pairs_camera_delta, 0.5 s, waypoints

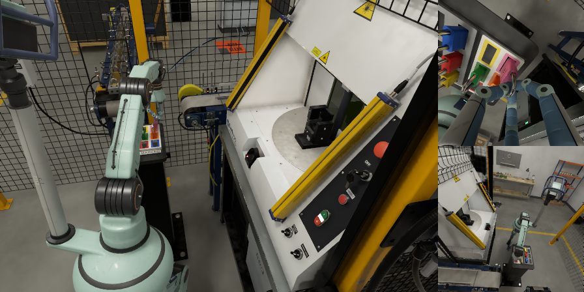R -314 -147 1474, -6 87 49, 97 -7 25, 2, tips 0 -3 145, 9 7 145, -9 7 145. Base. Camera 929, 2 -77 -64

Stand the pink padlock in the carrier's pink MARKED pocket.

position x=-11 y=+9 z=+1 rotation rx=+9.9 ry=+8.9 rz=-9.4 grip=-2 thumb thumb_x=+0 thumb_y=+5 thumb_z=-3 index index_x=+0 index_y=-2 index_z=-1 middle middle_x=+0 middle_y=-2 middle_z=+0 | base forward=+0 left=+0 turn_left=+0.0
